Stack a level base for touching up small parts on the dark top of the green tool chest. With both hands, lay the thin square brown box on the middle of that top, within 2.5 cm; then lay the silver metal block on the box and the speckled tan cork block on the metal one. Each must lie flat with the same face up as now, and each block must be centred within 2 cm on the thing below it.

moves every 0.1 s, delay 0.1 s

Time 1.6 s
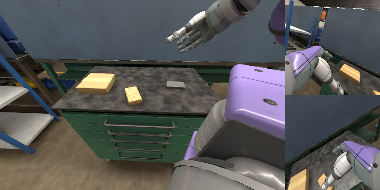C540 R529516342427559533557527578096t515488623i521606624m504606625r487607622e609524289 L404537288544551574573528438096t515512623i521394624m504394625r487393622e414578191

hold
R500503500 L500503500e497500495
R499509501e500502492 L499511501e492501487
R499517501499500499500e499507487 L499519501499500499500e488505483
R499523500e499513486 L499525500e488511483
R499526500e499520486 L500527499e491514485
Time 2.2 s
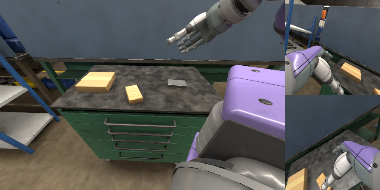C540 R531516342427560533557527577096t515488623i521606624m504606625r487607622e611520285 L406538287544552573573526437096t515512623i521394624m504394625r487393622e413575186

R500526500e499522488 L500526500e493516488
R501522500e498521491 L501521500e493515492
R501520500e498521493 L501519500e494516495
R500520500e498520494 L500519500e494516495
R500520500e498520494 L500519500e495516495
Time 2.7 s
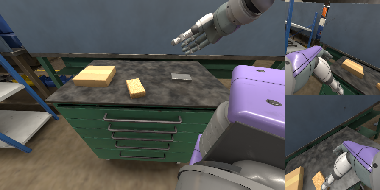C540 R533517339427560533557527578096t515488623i521606624m504606625r487607622e613519277 L409538285544552573573526437096t515512623i521394624m504394625r487393622e412571178

R500521500e498521494 L500520499e495516495
R501520499e498521494 L500519499e495516495
R501519499501500500500e498521493 L500519500501500501500e495515495
R501517499501500501500e498520494 L500516500e494514496
R501511500e498514496 L501510500e495508497
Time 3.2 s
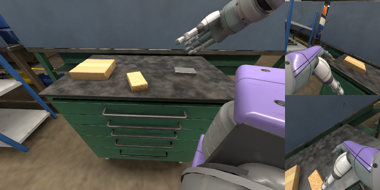C540 R536515338427560533557526578096t515488623i521606624m504606625r487607622e614518272 L411537283544551574573527438096t515512623i521394624m504394625r487393622e411567174

R501504500e499505498 L501503500e496501498
L500500500
hold
hold
hold
hold
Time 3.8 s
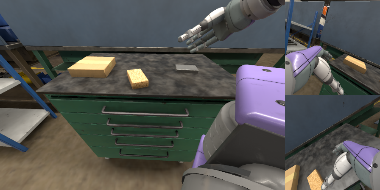C540 R537514337427559533557527578096t515488623i521606624m504606625r487607622e614518270 L411535282544551574573528438096t515512623i521394624m504394625r487393622e410565173

Li499500500m500513500r500505501
Li496500500m500539491r500528499
Li495500500m501557468r501560478
Li495500500m502548453r502560452
Lm502524459r504536447
Lm501506478r502508468
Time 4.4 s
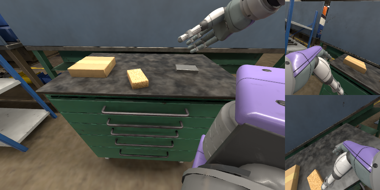C540 R537514337427559533557527578096t515488623i521606624m504606625r487607622e614518270 L411535282544551574573528438072t515512623i516395624m505454588r490458590e410566173

Lr500501490
Lr500500496
Lm500500499
Ri499500500m500495500r500499500
Ri497500500m500471496r500482501
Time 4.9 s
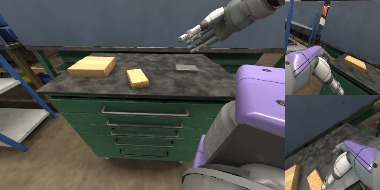C540 R537514337427559533557527578096t515488623i521606624m504606625r487607622e614518270 L411535282544551574573528438072t515512623i515395624m506456575r490460567e410566173

Ri495500500m501446477r501452490
Ri495500500m502446460r502437461
Rm502467455r502454449
Rm501489470
Rm500499488r501497479
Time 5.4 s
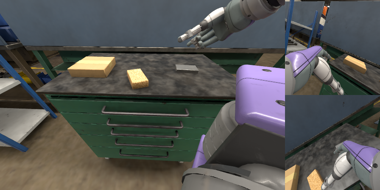C540 R537514337427559533557527578072t515488623i515605624m506545582r489541580e614518270 L411535282544551574573528438072t515512623i515395624m506456574r490460566e410566173

Rm500499496r500500492
Rr500500495
R499500501t500502501i500494502
R491501505499503497500t500505502e496486515
R482503510497507494500e490469528
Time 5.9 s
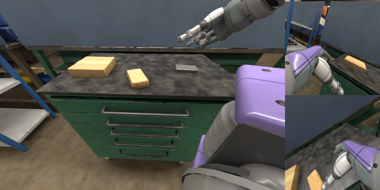C540 R535514338428560534558526577068t515489624i515601625m506543575r490540566e613517273 L411535282544551574573528438072t515512623i515395624m506456574r490460566e410566173

R471508514496510491500t500503501i500497501
R465512515496512490500t500501500i499500500
R464516511496511490500t500506501i500496501m500500499e464448545
R465520508496511491500t500515502i500487502m500500497r500500497e459460551
R468523506495511491500t500523503i501478503e454468549
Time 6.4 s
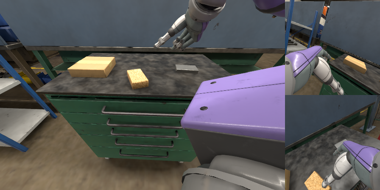C540 R521520344445573541574520564060t515496625i515597626m506543574r490540566e603495289 L411535282544551574573528438072t515512623i515395624m506456574r490460566e410566173

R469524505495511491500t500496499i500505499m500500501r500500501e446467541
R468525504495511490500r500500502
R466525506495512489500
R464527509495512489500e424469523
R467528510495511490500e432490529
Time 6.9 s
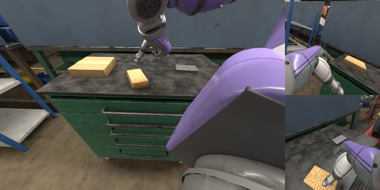C540 R505533347469584544589510544061t515495625i515599626m506543574r490540566e573476308 L411535282544551574573528438072t515512623i515395624m506456574r490460566e410566173

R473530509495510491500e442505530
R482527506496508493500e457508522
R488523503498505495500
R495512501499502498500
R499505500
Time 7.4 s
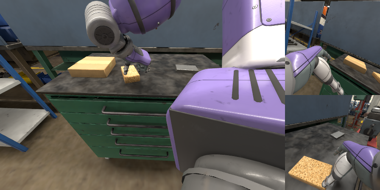C540 R495546350487590542595500531062t515494624i515600626m506543574r490540566e545475319 L411535282544551574573528438072t515512623i515395624m506456574r490460566e410566172

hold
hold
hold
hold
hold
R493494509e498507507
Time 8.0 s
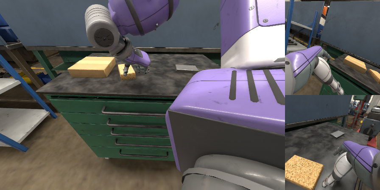C540 R495546350486590542595500531062t515494624i515600626m506543574r490540566e544475319 L411535282544551574573528438072t515512623i515395624m506456574r490460566e410566173

R484489518e492509510
R477487527e484506507
R474487531
R474495530e476507506
R479506525e480514512
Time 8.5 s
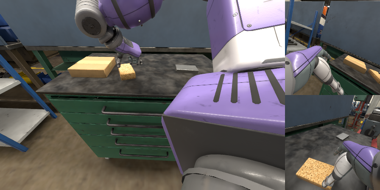C540 R485541362487590541595500530062t515494624i515600626m506543574r490540566e536478323 L411535282544551574573528438072t515512623i515395624m506456574r490460566e410566173

R485514518e485516512
R492516510e491511508
R497511503
hold
hold
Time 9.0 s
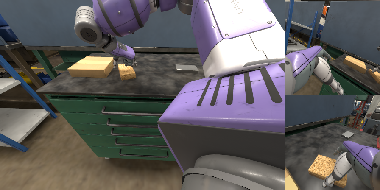C540 R480547368487590542595500531062t515494624i515600626m506543574r490540566e531483326 L411535282544551574573528438072t515512623i515395624m506456574r490460566e410566173

hold
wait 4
R500501500
R500503500
R500506500500501500500
R500506500
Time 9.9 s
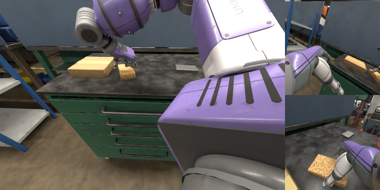C540 R480547367487590542595500531062t515494624i515600626m506543574r490540566e531483327 L411535282544551574573528438072t515512623i515395624m506456574r490460566e410566173

R500506500
R500506500
R500506500
R500506500
R500506500
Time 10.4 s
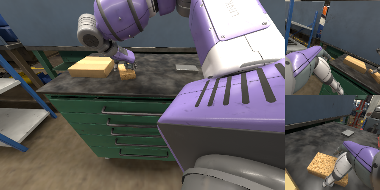C540 R480550367487590542595500530062t515494624i515600626m506543574r490540566e530484327 L411535282544551574573528438072t515512623i515395624m506456574r490460566e410566173

R500506500
hold
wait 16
Rt500501500i500502500
Rt500505500i500498500
hold
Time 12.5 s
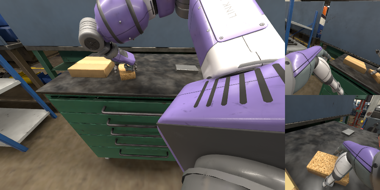C540 R480552367487590542595500530062t515494624i515600626m506543574r490540566e530485328 L411535282544551574573528438072t515512623i515395624m506456574r490460566e410566173

Rt499505500
Rt499504500i500502499
Rt500505500
Ri500507498
Rt500504500i500509498
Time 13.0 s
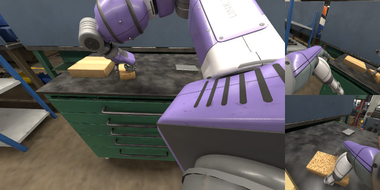C540 R480552367487590542595500530051t515503624i515594627m506543574r490540566e530485328 L411535282544551574573528438072t515512623i515395624m506456574r490460566e410566173

Rt500504500
Rt500504500
Rt500504500
Rt500504500
Rt500504500
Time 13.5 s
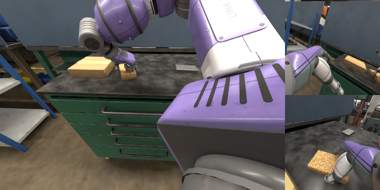C540 R480552367487590542595500530050t515508624i515601625m506543574r490540566e530485328 L411535282544551574573528438072t515512623i515395624m506456574r490460566e410566173

Rt500504500
hold
Rt500503500
Rt500501500i500497501
Rt500506500i500492502m500500498r500500498
Rt500511499i500487503m500500497r500500497
R502493502t500512499m500500497
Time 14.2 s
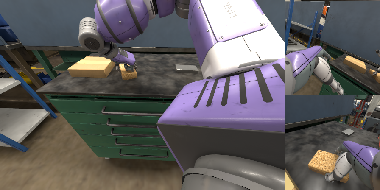C540 R480552367487590542595500530045t515512625i515599626m506543573r490540565e530485328 L411535282544551574573528438072t515512623i515395624m506456574r490460566e410566173

R505482504500499500500t501512499m500500497r500500497
R516479513500498500500t501513499m500500497r500500497
R530483523500496500500m500500497
R540491532501494500500m500500497r500501497
R544496535501494500500e549516505
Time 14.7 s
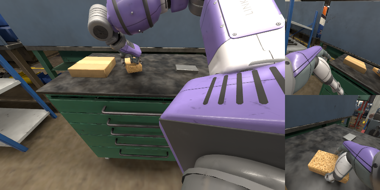C540 R489545374485590541594500534044t515511625i515597626m506543569r490540561e538484327 L411535282544551574573528438072t515512623i515395624m506456574r490460566e410566173

R545499535500494500500m500500497r500501497e548522505
R544500534500494500500
R544500535501494500500m500500497r500501498
R545500535501494499500
R545500535501494499500
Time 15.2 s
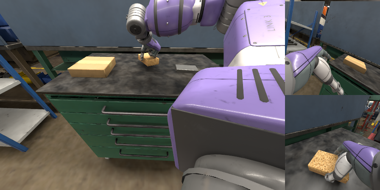C540 R511544392480590539590501544044t515511625i515597626m506543565r490542557e563494329 L411535282544551574573528438072t515512623i515395624m506456574r490460566e410566173

R544500535501494500500m500501499r500501499
R544500535501494500500
R545500535500494500500
R544500535500495499500e516527498
R545500535501495499500e511521499
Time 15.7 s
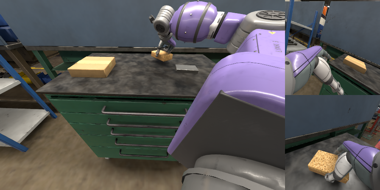C540 R534544410475590536584501554045t515511625i515597626m506544563r490543556e578509327 L411535282544551574573528438072t515512623i515395624m506456574r490460566e410566172

R542502533501495499500
R540503531501495500500
R532507525501495500500
R523511518501496500500
R513512510501497500500
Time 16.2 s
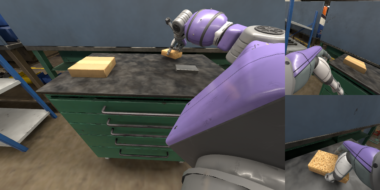C540 R553547425472590534578500562045t515511625i515597626m506544563r490543556e581516327 L411535282544551574573528438072t515512623i515395624m506456574r490460566e410566172

R506511504
R502509501
R500507500500500500500
R500504500
hold
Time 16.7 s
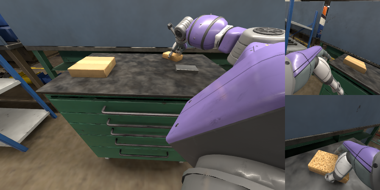C540 R555552427471590534577500564045t515511625i515597626m506544563r490543556e582517326 L411535282544551574573528438072t515512623i515395624m506456574r490460566e410566173

R500501500
hold
hold
hold
hold
Ri500492502m500501499
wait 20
Ri500493501
hold
Rt501507500i500496501 L500500504t500495502i500511502
Rt500501500i500499500 L500500511500500499500t500489502i500517502
Rt500499500i500501500 L500500518499500498500t500489501i500516501
Ri500502499 L500500522499500498500t500488500i500511500
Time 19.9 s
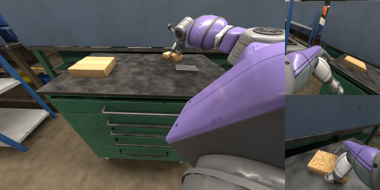C540 R555552427471590534577500564047t516510625i515597626m506545562r490543556e582517327 L411535284544551574573527438062t515508624i515404626m506456574r490460566e410566175

Rt500499500i500503499 L500499525499500498500t500490500i500510500
Rt500498500i500503499 L500500528499499498500t500489500i500505500
Rt500497500i500504499 L500500530499499497500t500489500i500504500
Rt499498500i500505499 L500500530499499497500t500496500i500505500
R499492500500499500500i500504499 L500499530499500497500t501483498i502520497m500500497r500500498
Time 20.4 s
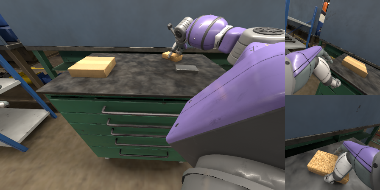C540 R555552427472590534577500564050t516507625i515598626m506545562r490543556e582517326 L411535297546550573575523437038t515490625i515418626m506456574r490460566e408566188

R496476499500498500500t500493500i500503499m500499505r500498504 L500499530499500498500t500499500i500501500m500501500r500500499
R486467496499495499500t500490500m500498507r500499505 L500499529499499498500t499500500m500500501r500500501
R469469492499489499500i500501500m500499508r500499505 L500500529499499497500t499506500r500500501
R455478489499484499500t500495500m500499507r500499506 L499500530499499497500
R447487487498480500500i500499500m500500505 L500500531499499497500
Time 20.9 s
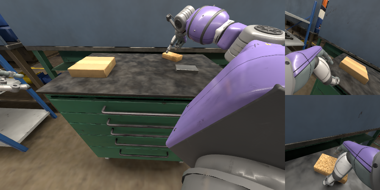C540 R549542425470590531571500570061t515497625i515602625m506544569r490542560e580515327 L411535313548550572576518437032t515486624i515421626m506456574r490460566e409563203

R444494486498479500500i500497501r500499504 L500499530499499497500
R445496486498480500500 L500499529
R443495486498480499500 L499499530499500498500
R442495486498479499500 L500499531499500497500
R443496487498479500500 L500500530499499497500
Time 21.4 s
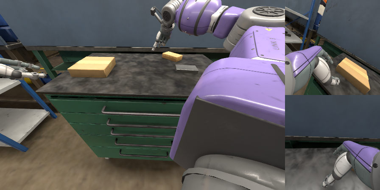C540 R521538418463592516543502590062t515495625i515599626m506544574r490540566e574506329 L411534328550549571577513437033t515486624i515421626m506456575r490460566e411559217

R445496487498479500500 L500500529499499497500e506485522
R444496486498480500500 L500500530499499497500e505482521
R444496486498480500500 L499501529499499497500
R443496486498480500500 L499503529499499497500
R445495487498480500500 L499505529499499497500
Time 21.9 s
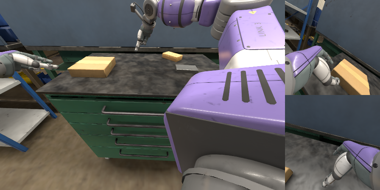C540 R491536410462593498508505600061t515495625i515599626m506544574r490540566e560497331 L411534344553547571578507437033t515486624i515421626m506456575r490460566e415551229

R447498488498480500500 L500508526499499497500
R450502489499479500500 L500512522
R458509491499480500500 L500514516499499498500
R468515493498482500500 L500514511
R479518495498485500500 L500512508499500498500e505498504
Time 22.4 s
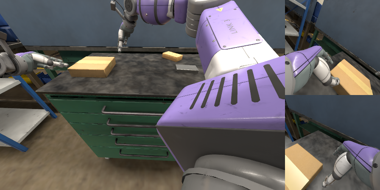C540 R465536403467593482472508596061t515495625i515599626m506544574r490540566e541497335 L411539356554546570578502438033t515486624i515421626m506456575r490460566e422546239

R488518497499488500500 L500512505e501498501
R494513499500492500500 L500508503e499497500
R498507500 Le499499499
hold
hold
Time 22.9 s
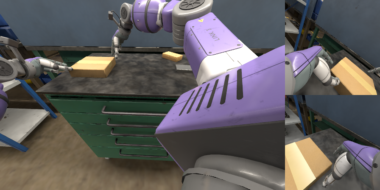C540 R458544401472592475455511588061t515495625i515599626m506544574r490540566e535502337 L411544359555546570578500438033t515486624i515421626m506456575r490460566e422545240

hold
hold
hold
Le495493496
Le491486494
Le491484493
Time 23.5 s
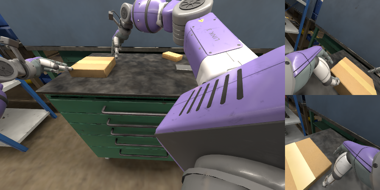C540 R459544401471592475455510589061t515495625i515599626m506544574r490540566e535502337 L411544359555546570578500438033t515486624i515421626m506456575r490460566e422545240

Le492483494
Le493483495
hold
hold
hold
